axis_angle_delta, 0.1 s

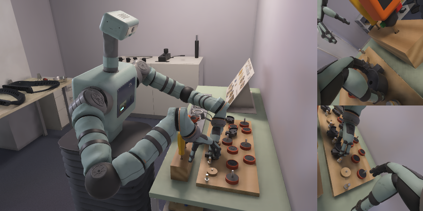R 470 -172 151, 0 0 -100, 87 50 0, 81, tips 13 -10 103, 20 89 104, 5 90 105. L 493 21 49, 1 0 -100, 1 100 0, 53, tips 13 -6 105, 20 -72 106, 5 -72 106. Base. Camera 540 -873 661, -28 87 -40, 96 29 -5

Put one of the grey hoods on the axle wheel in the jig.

right position: 0.0 0.0 0.0; rotation: -0.85 -0.53 0.03 0.1; thumb: 0.0 0.0 0.0; index: 0.0 0.0 0.0; middle: 0.0 0.0 0.0
left position: 0.0 0.1 0.0; gripper: 3.6; thumb: 0.1 -2.1 -0.2; index: -0.1 0.6 0.0; middle: 0.0 1.0 -0.2
base: 0.0 0.0 0.0
